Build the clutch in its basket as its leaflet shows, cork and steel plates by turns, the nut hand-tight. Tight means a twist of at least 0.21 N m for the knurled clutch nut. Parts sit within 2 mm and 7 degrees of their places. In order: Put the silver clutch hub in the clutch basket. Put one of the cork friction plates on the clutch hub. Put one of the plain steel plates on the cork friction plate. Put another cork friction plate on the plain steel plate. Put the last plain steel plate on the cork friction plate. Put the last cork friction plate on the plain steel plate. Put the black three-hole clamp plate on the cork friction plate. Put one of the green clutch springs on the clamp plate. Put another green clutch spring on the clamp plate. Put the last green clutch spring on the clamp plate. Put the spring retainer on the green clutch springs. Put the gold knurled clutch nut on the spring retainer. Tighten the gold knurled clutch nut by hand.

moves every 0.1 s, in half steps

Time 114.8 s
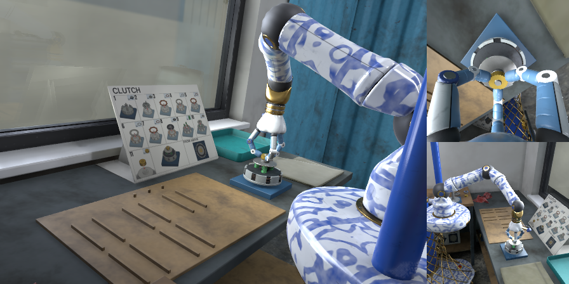C515 R555581517500600500587500451026t500478632i519511633m483510632e539485445

R496500496500604500500
R495500497500564500500
hold
R495498497500502500500
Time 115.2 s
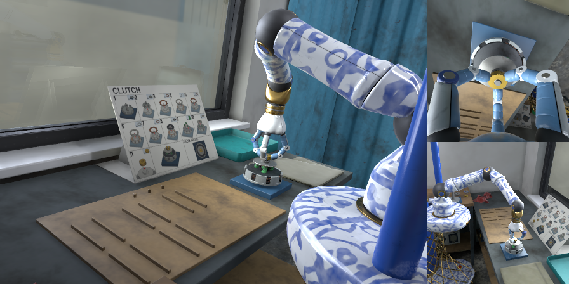C515 R555581517500600500561500421026t500478632i519510632m483510632e536488444

hold
R500500500500500500500
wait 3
R500500500500500500500
hold
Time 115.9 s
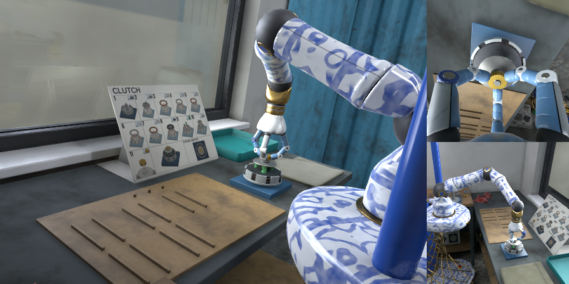C515 R555581517500600501561500420026t500477632i519510632m483510632e536488444

hold
hold
Ri490497495m507494495
R496498498500496500500t500502499i495499498m504497498
R495498497500490500500t500499500i500500501m501500500
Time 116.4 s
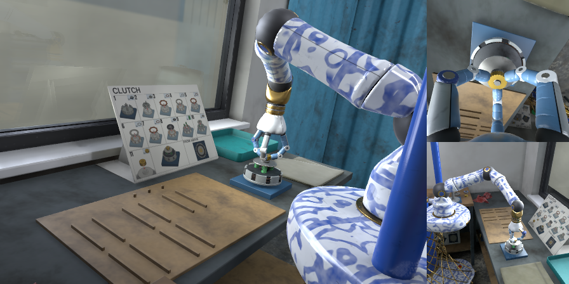C515 R555581517500600501562500422027t500477632i519510633m482509632e536488444

R495498497498488499500i501500500m499501500
R496500498498488499500t500498500i501500499m498501500
R498500499500480500500t500498500i501500499
R498500499500466500500t500497500i501501499m497502500
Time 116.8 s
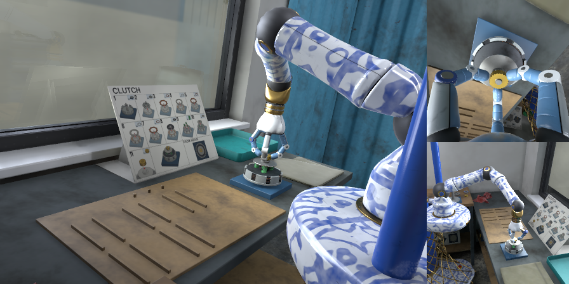C515 R554581517500600500573500431032t500475632i522513633m481510632e537487444

R498500499500436500500t500498500
R500500500500408500500t500499500i501499499e512484504
R502500501501394498500m499500500
R500500500501390498500
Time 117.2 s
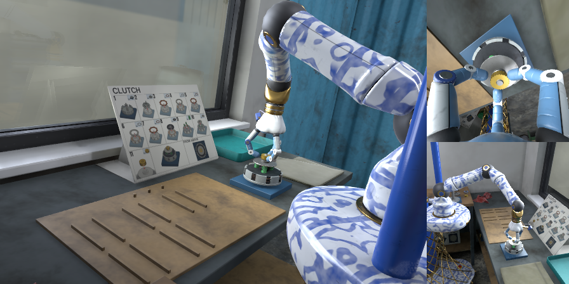C515 R554581517500600500600500494036t500473632i523513632m479512632e539483445

R500498500500392500500i499499499
R502498501500392500500i499499499e521480506
R500498500500392500500
R500500500501392498500i500500501m499501500
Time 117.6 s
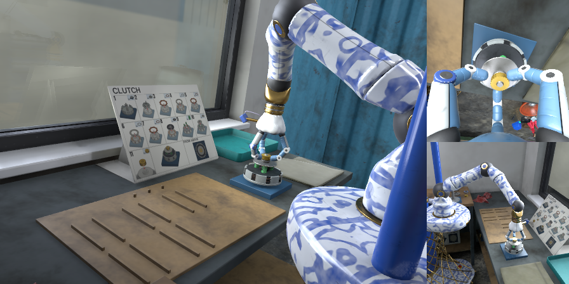C515 R554581517500600500572500570035t500473632i523512632m478511632e544479446

R502498501501390498500i500501501
R502500501500390500500m499501500e523484507
R500500500500392500500
R500498500501392498500
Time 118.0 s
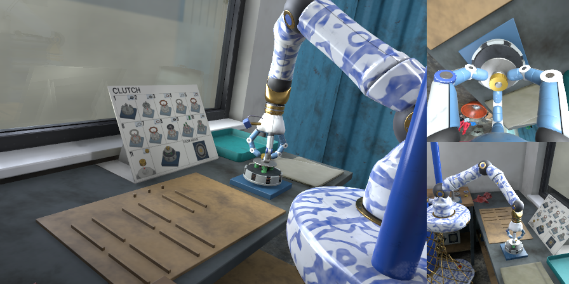C515 R554581517500600500496500600037t500473632i523513632m477512633e550475448

R500498500501392498500
R503500499498392499500
R502500501498392499500
R500498500501392498500e525488508
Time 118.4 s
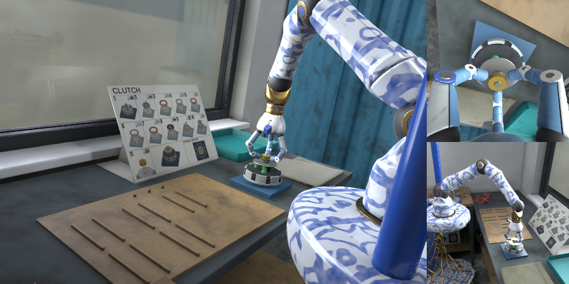C515 R554581517500600500424500565037t500473632i523513632m477513633e557471450

R500498500501392498500m500501500
R500500500501392498500
R502500501500392500500
R501500498500392500500e527492509
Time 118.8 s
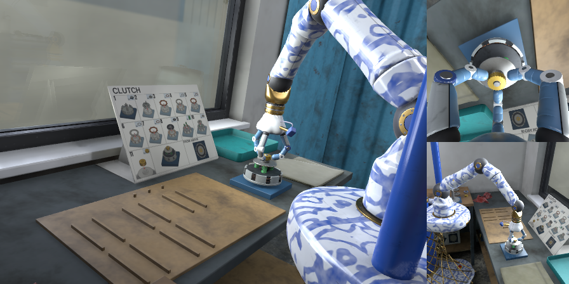C515 R554581517500600500401500487037t500473632i523513632m477513633e564469452

R500500500500392500500
R500498500501392498500
R502498501501392498500
R501500498501392498500
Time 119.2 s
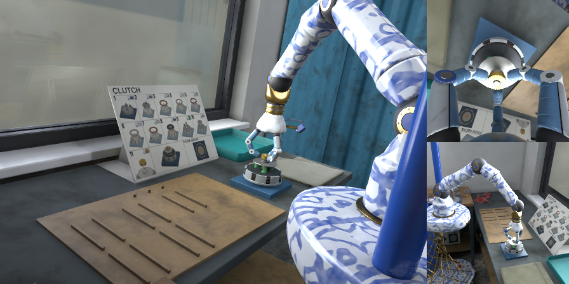C515 R554581517500600500443500418037t500473632i523513632m477513633e570467455

R500500500501392498500
R500500500498398499500e525500508
R500500500498438499500
R500500500500478500500
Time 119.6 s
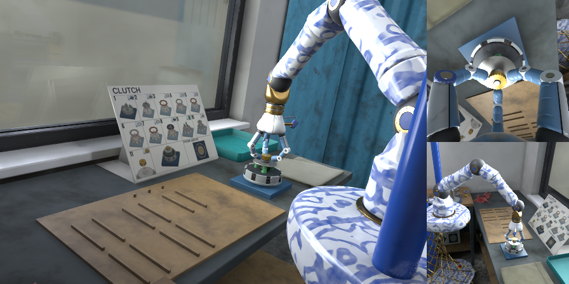C515 R554581517500600500497500400037t500473632i523513632m477513633e575467456

hold
hold
R500500500500506500500t500503501i498499500m502498500
R500500500500508500500t500505501i496498500m504497500
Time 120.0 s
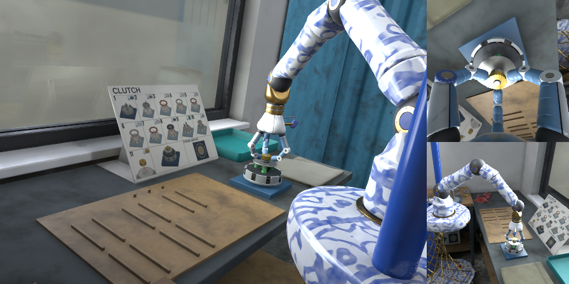C515 R554581517500600500497500400035t500475633i522513633m478513633e575467456

R500500500500510500500i496498500m504497500
R500500500500510500500t500499500i496498500m505498500
R501500498500514500500i498499500m505498500
R501500498500522500500i501500500m502499500
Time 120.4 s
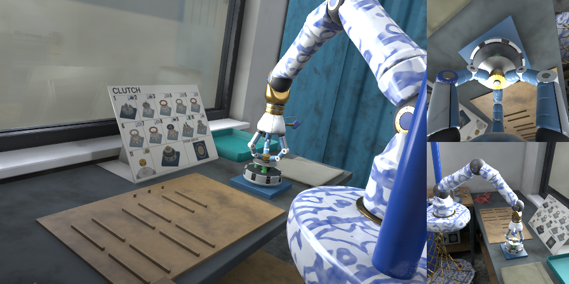C515 R554581517500600500487500401029t500475633i519511633m482510633e575467456

R500500500500544500500t500503498i497499498m503498498
R500500500500568500500t500505498i495497497m504497497
R500500500501590503500m503497497
R500498500501606503500t500505498m504496497
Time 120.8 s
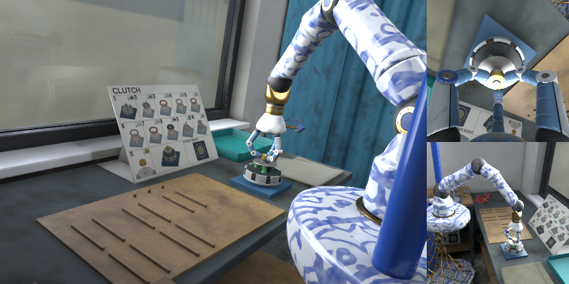C515 R554581517500600500435500424028t500476633i518510632m483511633e571467455

R500498500499612502500i495497497m504495496e463506488
R500500500499612502500t500506498i494496497m506494496
R501498498500612500500t500506497i494496496m507493495
R501498498500612500500t500507497i493495496
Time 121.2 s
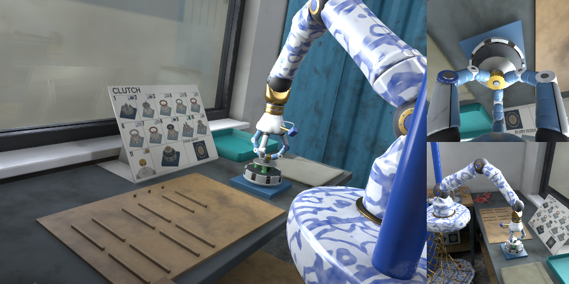C515 R554581517500600500400500499027t500477633i517510632m482511633e564468452

R501500498499612502500i494495496m508493494
R502498496499612502500e465512489
R502498496499612502500m508492494
R500500496499612502500
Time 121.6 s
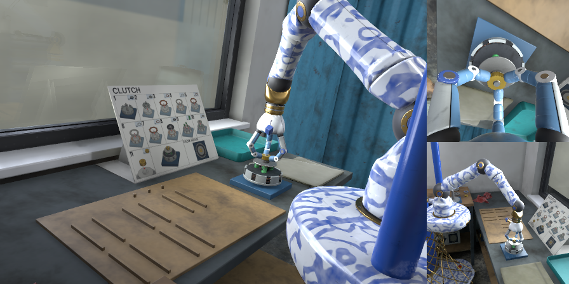C515 R554581517500600500427500568026t500477632i517510632m482511633e557471450

R500500496499612502500
R500498496499612502500
R498500495499612502500e466518487
R499500493499612502500
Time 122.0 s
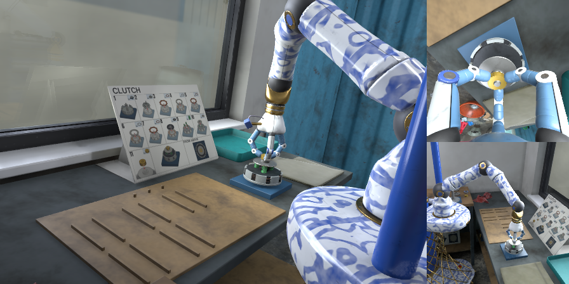C515 R555581518500600500514500599027t500478632i517511632m482512633e550475448

R498500495500612500500
R496500494499614502500
R496500494499612502500e471522487
R496500494499612502500
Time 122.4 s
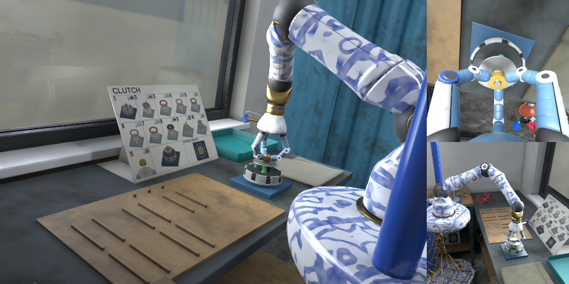C515 R555581518500600500584500554027t500478632i518511632m483512632e545479447

R495500493500612500500m507490494
R494500495500612500500
R494500495499612502500e475524492
R496500496499612502500e477526493
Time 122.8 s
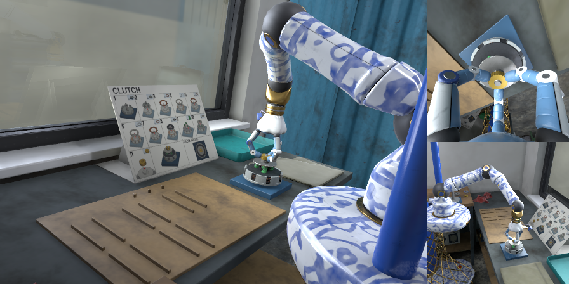C515 R555581517500600500598500481027t500478632i518511632m483512632e540484445

R495500497499612502500
R495500497499604502500
R495500497500564500500
R495500497498522499500
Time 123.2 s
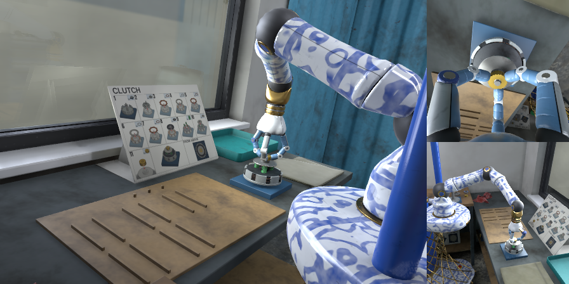C515 R555581517500600501562500421027t500477633i519511632m484511632e537487444

Rm505491495
hold
R500500500500500500500
hold
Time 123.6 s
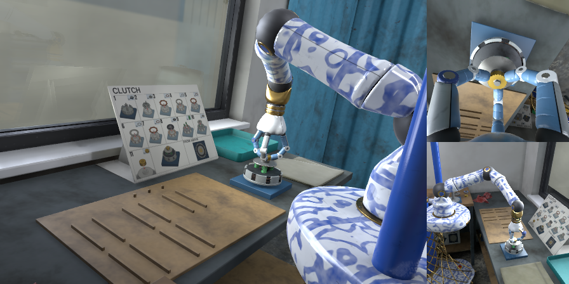C515 R555581517500600500561500421027t500477633i518510632m483510632e537488444

hold
hold
R500500500500500500500
hold
hold
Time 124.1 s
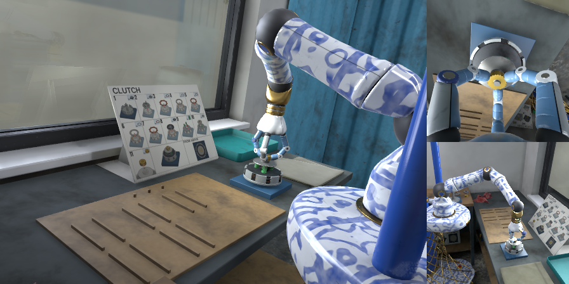C515 R555581517500600500560500420027t500477633i518510632m483510632e537488444

hold
Rt500506497m506493495
R496500498500494500500t500503499i497497498m503496498
R492500498500490500500t500499500i500500501m500500501
R492500498498488499500i501500500m499500500
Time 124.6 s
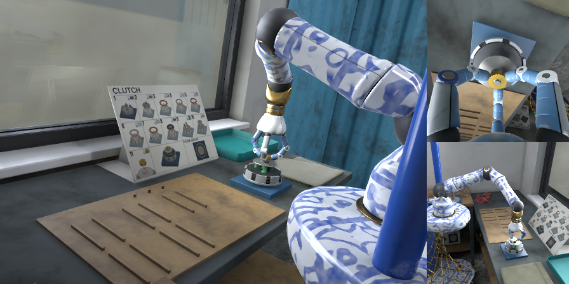C515 R555581517500600501564500423029t500476633i519512633m483511633e537487444

R496500498498486499500t500498500i501500500m498501500
R498500499500480500500t500497500i501500499m497501499
R498500499500466500500t500496500i502500499m497502500
R498502499500436500500t500498500
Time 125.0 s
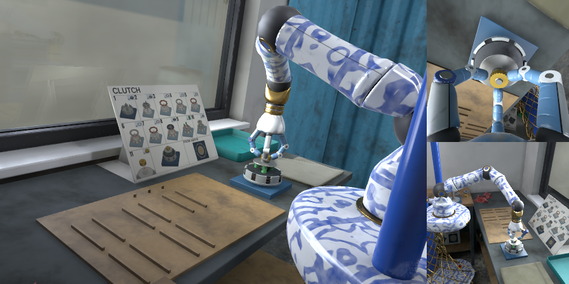C515 R554581517500600500579500439036t500473633i522514633m480512632e537486444

R500502500500406500500e512486506
R500500500501392498500i500498499m499500500
R500500500501390498500
R502498501500392500500
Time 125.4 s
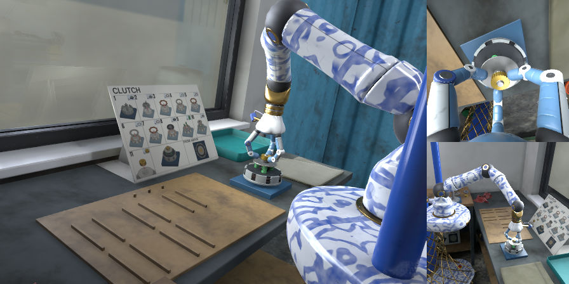C515 R554581517500600500600500505036t500472633i523513632m479512632e541482445

R502498501500392500500i499499499
R500498500501392498500m499501500e520482505
R501500498501392498500t500501500i500501500m498501500
R501500498501392498500i500501501
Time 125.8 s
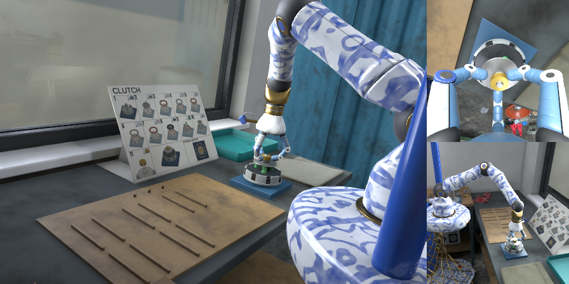C515 R554581517500600500556500583037t500473633i522513632m478513633e546477447

R500498500500390500500
R502498501498390499500e524486510
R502500501501392498500
R500500500501392498500
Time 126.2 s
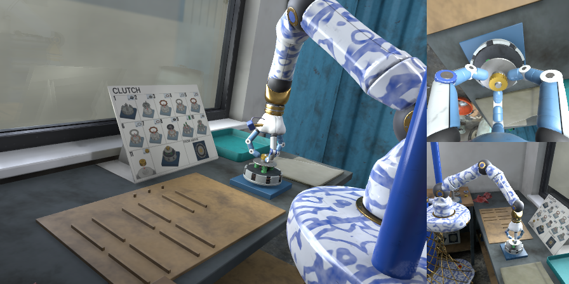C515 R554581517500600500476500597037t500473633i523513633m477513633e552473449

R500498500501392498500
R500500500500392500500
R500500500498392499500
R502498501501392498500e525492508
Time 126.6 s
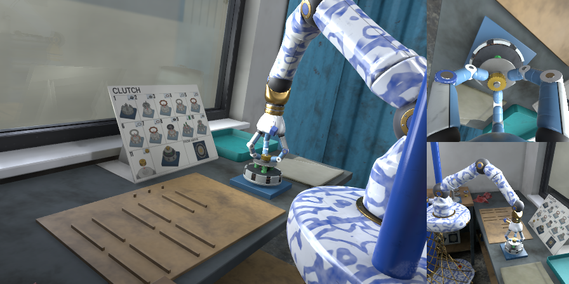C515 R554581517500600500412500548037t500473633i523513633m477513633e559470451

R502498501501392498500
R501500498501392498500
R500500500500392500500
R500500500498392499500
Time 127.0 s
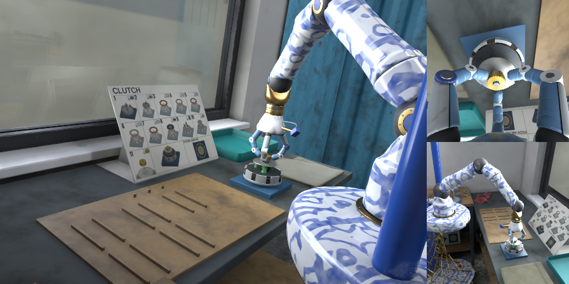C515 R554581517500600500406500467037t500473633i523513633m477513633e566468453

R502498501501392498500e527494509
R502498501501392498500
R501500498500392500500
R500500500500392500500
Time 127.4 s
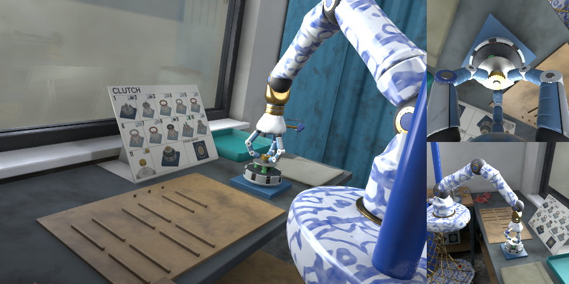C515 R554581517500600500461500408037t500473633i523513633m477513633e572467455

R500500500501398498500
R500500500501438498500
R500500500500480500500
hold
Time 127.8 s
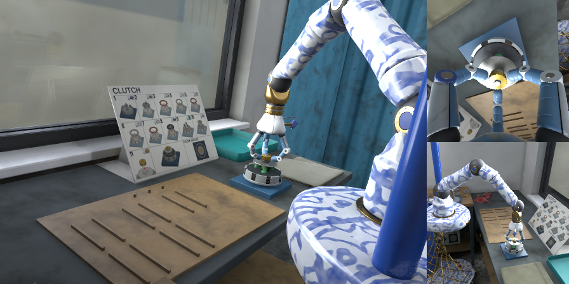C515 R554581517500600500498500400037t500473633i523513633m477513633e577467457

hold
R503500499500504500500t500503500i498499500m502499500
R501500498500506500500t500505500i496497500m504498500
R500500500500510500500t500505500m504498500
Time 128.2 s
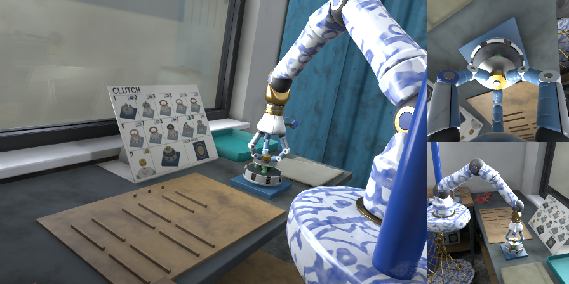C515 R554581517500600500496500400033t500476633i521512633m478512633e576467457

R500500500500512500500t500499500i496497500m504498500
R501500498500514500500i496498500m504497500
R499498497500520500500i500501500m504497500e488500496
R498500499499542502500t500502498i497499498m502499498
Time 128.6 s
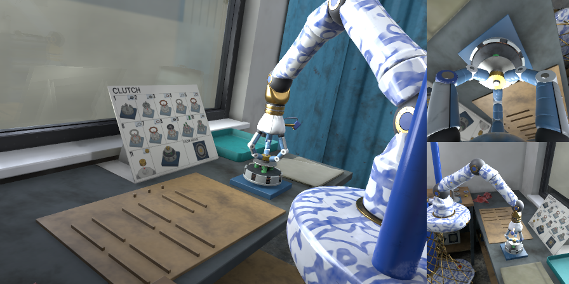C515 R554581517500600500480500402029t500474633i519510633m482510633e575467456

R499500502499568502500t500506497i494497496m505497496
R502500501500592500500t500508496i490495494m507495494
R500498500500606500500t500507497e463502488
R500498500499612502500m508495495
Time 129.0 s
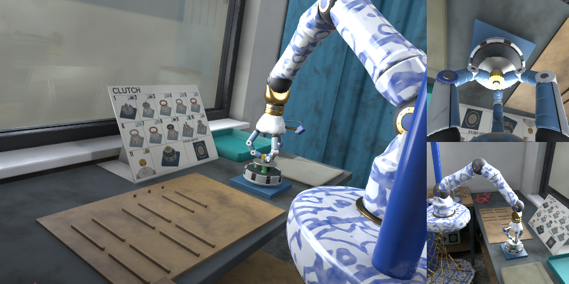C515 R554581517500600500420500439026t500477632i517510632m482510632e569468455

R500498500499612502500
R501498498500612500500
R501498498500612500500i493495495e464508486
R501498498500612500500
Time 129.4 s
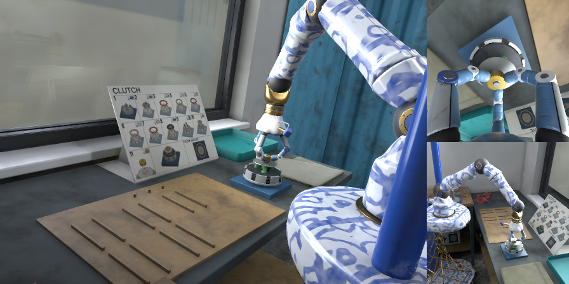C515 R554581517500600500402500521026t500477632i517510632m482511632e562469452

R501498498499612502500
R502498496499612502500
R500498496500612500500e464512486
R500498496500612500500
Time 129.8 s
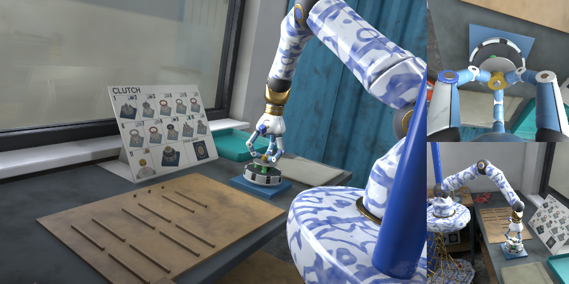C515 R554581518500600500452500588026t500478632i517511632m482512632e555472450

R500498496499612502500
R498498495499614502500
R498498495499612502500e467518486
R498500495500612500500
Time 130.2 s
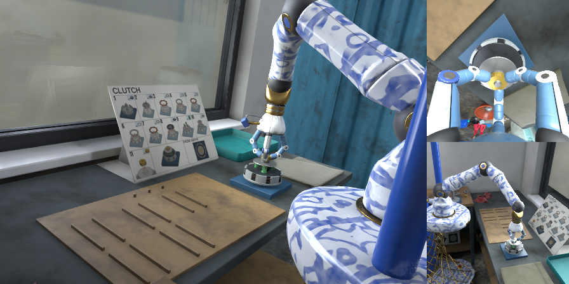C515 R555581518500600500535500594026t500478632i517511632m483512632e549476448

R496498494500612500500
R496498494499612502500t500504498i491493494m508492494
R496500494499612502500
R496500496500612500500e471522487
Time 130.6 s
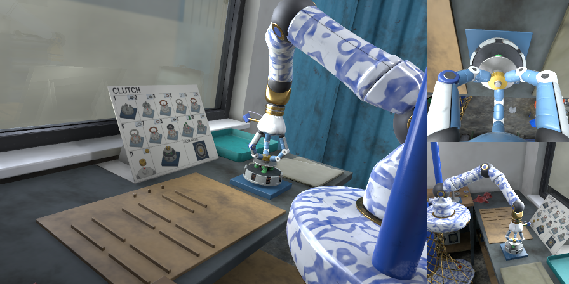C515 R555581517500600500594500534026t500478632i518511632m483512632e544480447

R496498496500612500500i491494495
R494498495500612500500
R494500495499612502500i491494494m507493495e477524488
R494500495499612502500e478526491
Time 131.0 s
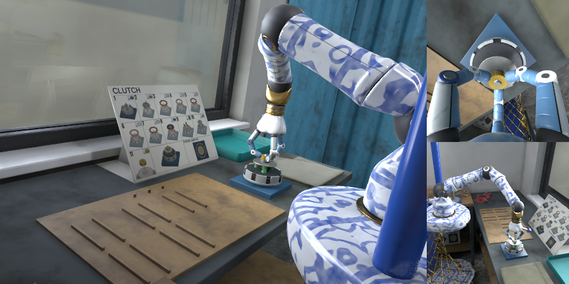C515 R555581517500600500592500461026t500478632i518511633m484512632e539485445

R496500496500604500500e481522493
R495500497500564500500
R495500497500522500500
hold
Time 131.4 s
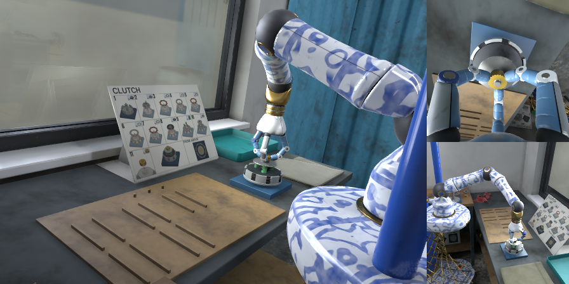C515 R555581517500600500561500421026t500478632i519510632m484511632e536488444

hold
R500500500500500500500
hold
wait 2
R500500500500500500500
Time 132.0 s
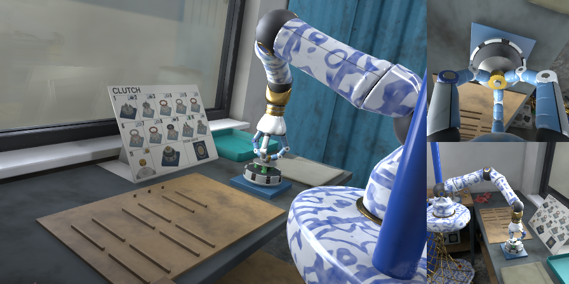C515 R555581517500600501561501421026t500478632i518510632m484511632e537488444

hold
hold
hold
Ri490495495
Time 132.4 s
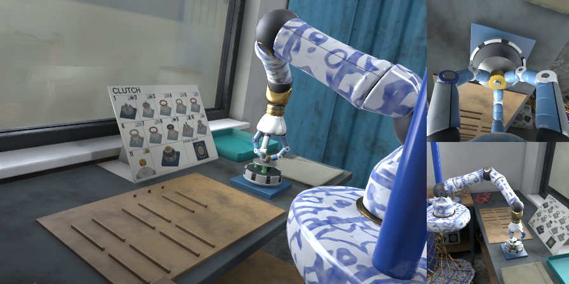C515 R555581517500600501560501420026t500478632i518510632m483511632e537488444

R496500498498494499500t500502499i495498498m503497498
R495500497498490499500t500499500i500499500m501500500
R495500497500488500500i501500500m499501500
R495500497500486500500t500498500i501500500m498501500
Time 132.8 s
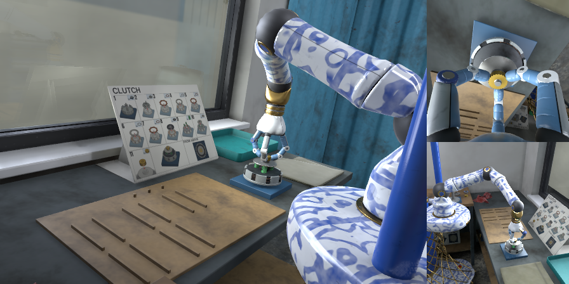C515 R555581517500600501565500424029t500476632i520512633m483512632e537488444

R496500498500478500500t500498500i501500499
R498500499500466500500t500497500i502500499m497502500
R501502498498436499500
R500500500499406497500i501499499m498501500e512486506
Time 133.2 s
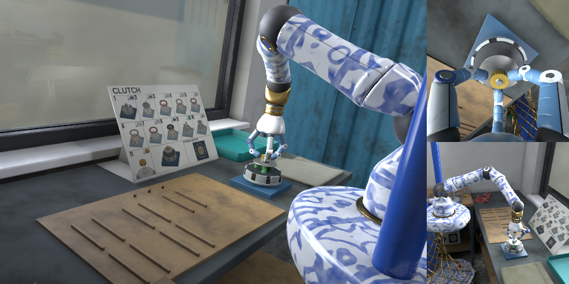C515 R554581517500600500589500454035t500473632i523514633m480513632e538486444

R500500500501392498500i500499499
R501500498500390500500i500499499
R503500499500390500500e521480508
R500498500500392500500i499499499
